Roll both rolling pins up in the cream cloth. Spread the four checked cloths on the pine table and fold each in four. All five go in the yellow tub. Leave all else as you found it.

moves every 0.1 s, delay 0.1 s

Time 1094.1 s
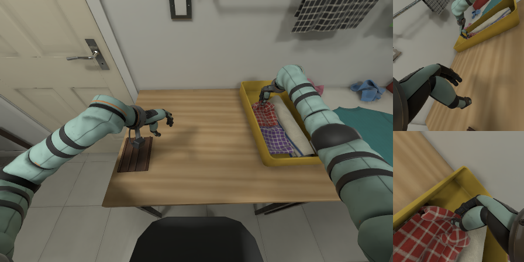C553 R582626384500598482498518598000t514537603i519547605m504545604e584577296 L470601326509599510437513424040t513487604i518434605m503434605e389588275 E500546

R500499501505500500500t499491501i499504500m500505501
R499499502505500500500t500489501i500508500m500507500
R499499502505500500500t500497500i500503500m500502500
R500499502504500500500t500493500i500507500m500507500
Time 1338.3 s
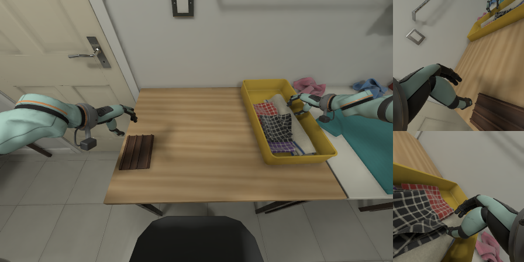C554 R606616363489596525459473587035t513515605i518563605m504564605e621541270 L442593322509599515449517415044t513489605i518433605m503432605e366560254 E500546

Re505516494
Re504515494
Re504517493
Re503517495
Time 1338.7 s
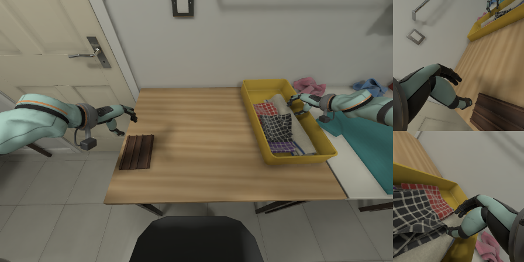C554 R606616363489596525459473587035t513515605i518563605m504564605e623547267 L442593322509599515449517415044t513489605i518433605m503432605e366560253 E500546

Re503520493
Re502522494
Re501523494
Re500524494
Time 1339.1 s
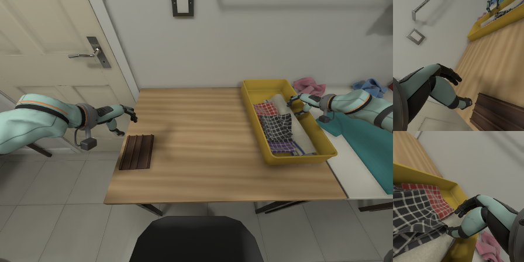C554 R606616363489596525459473587035t513515605i518563605m504564605e625556264 L442594322509599514449517415044t513489605i518433605m503432605e366560254 E500546

R499498499e499527495
R498496498500501499500e499520495
R497493494497503499500
R494489489495505498500
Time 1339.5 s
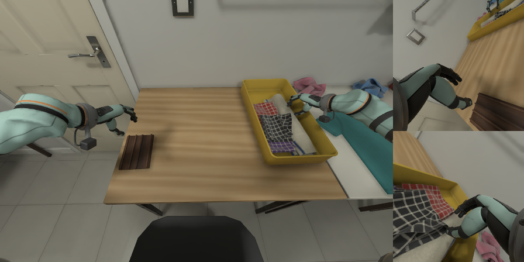C554 R606616362489596524460473588035t513515605i518563605m504564605e625565260 L442593322509599514449517415044t513489605i518433605m503432605e366560253 E500546

R491487485493508497500
R488488482492509497500e504489494
R484491482492509497500e500527489
R488493481493511498500e493557488
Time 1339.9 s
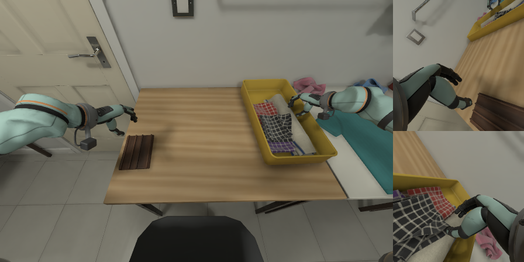C554 R602612356495599515469484594035t513515605i518563605m504564605e627558257 L442593322509599515449517415044t513489605i518433605m503432605e366560254 E500546

R493495480494513499500e488559490
R492497480494513499500e483550495
R488498480494513499500e480543500
R487498482495512499500e482533502
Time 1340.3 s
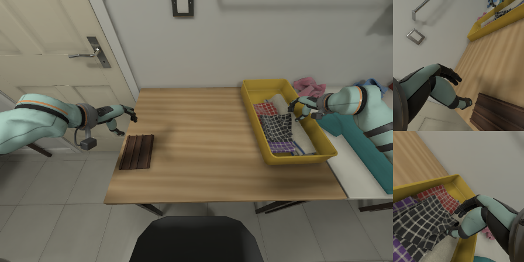C554 R598610348499600506486494599035t513515605i518563605m504564605e623581253 L442593322509599514449517415044t513489605i518433605m503432605e366560254 E500546

R488498485496509499500e486523503
R492498490497506499500e490514503
hold
hold
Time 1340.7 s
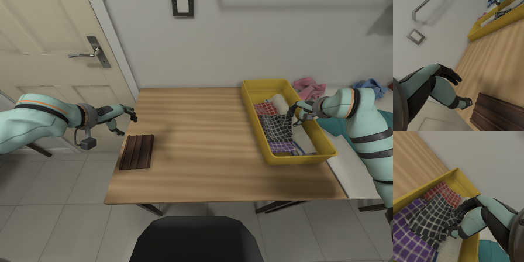C554 R593609341500600500501500600035t513515605i518563605m504564605e617592253 L442593322509599514449517415044t513489605i518433605m503432605e366560254 E500546

hold
hold
R497500497502496500500t500499500
R495502495504492500500t500498500i500502500m500501500
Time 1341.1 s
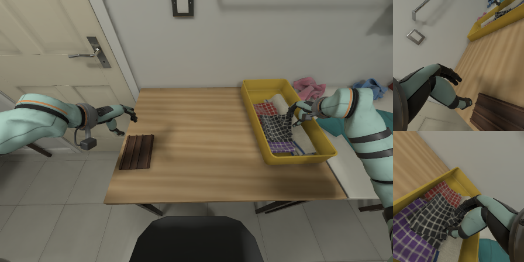C554 R593609341501600500500500600035t513515605i518563605m504564605e616592253 L442593322509599514449517415044t513489605i518433605m503432605e366560254 E500546

R493504493505488501500
R491507492507486501500m500502500
R489509491508487501500
R487510491507489502500
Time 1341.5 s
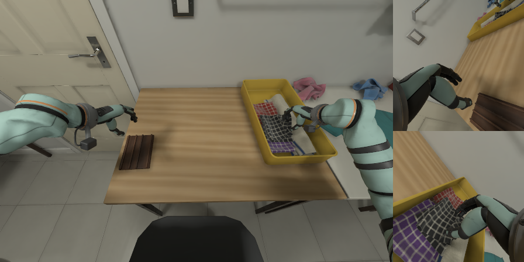C554 R590612339499600510482490598039t513514605i518565605m504565605e615597248 L442593322509599514449517415044t513489605i518433605m503432605e366560254 E500546

R484513490508491502500
R481515489509492503500
R482516489509493503500
R485516491507495502500
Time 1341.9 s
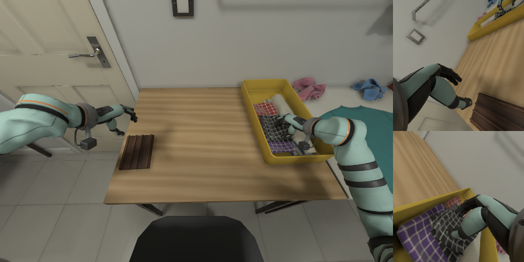C554 R582619335493597522470477592039t513514605i518565605m504566605e610605239 L442593322509599514449517415044t513489605i518433605m503432605e366560254 E500546

R492515495
R497513498501499501500
R500509500
R501505500
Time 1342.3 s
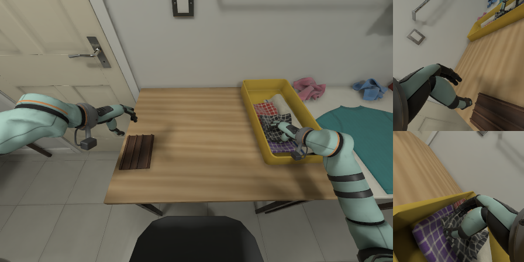C554 R579626334491596526467472590039t513514605i518565605m504566605e605611233 L442593322509599514449517415044t513489605i518433605m503432605e366560254 E500546

R500502500
hold
hold
R500501499
R500504500
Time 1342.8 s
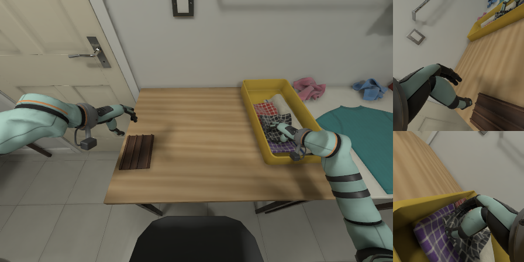C554 R579627334491596526467472590039t513514605i518565605m504566605e604612233 L442593322509599515449517415044t513489605i518433605m503432605e366560254 E500546

R500505500
R500505501m500499500
R500503503
R499500504i500499500
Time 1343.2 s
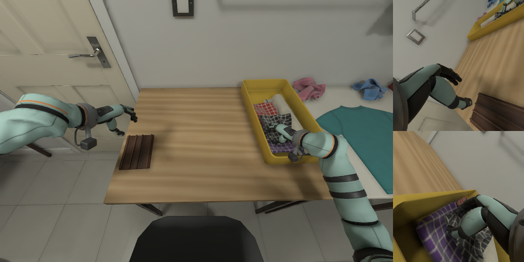C554 R579630334491596526467472590039t513514605i518565605m504566605e603613233 L442593322509599515449517415044t513489605i518433605m503432605e366560254 E500546

R499499505
R500499506t500502500
R500499505t500501500
R500499504t500503500i500497500m500497500
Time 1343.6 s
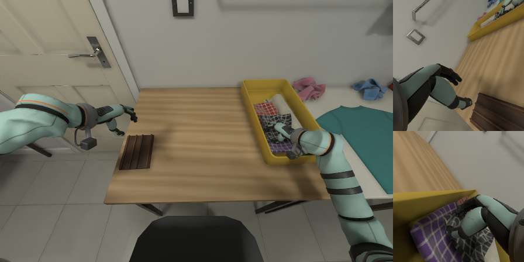C554 R579630337491596526467472590038t513514605i518564605m504565605e602613235 L442593322509599515449517415044t513489605i518433605m503432605e366560254 E500546

Rt500505499i500496499m500498499
R501499499t501516497i500490498m500495499
R502499497t502527492i499483495m500491497
R502499497t503531488i499480494m500488497
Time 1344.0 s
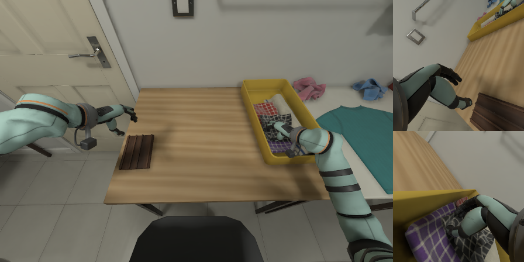C554 R579630338491596526467472590028t513520604i518560605m504562605e602613236 L442593322509599514449517415044t513489605i518433605m503432605e366560254 E500546

R501499497t503524489i500483494m500489497
R501499497t502514493m500492498
R502499497t502511495i500488496m500495499
R502499497t502511495i498486495m500495499
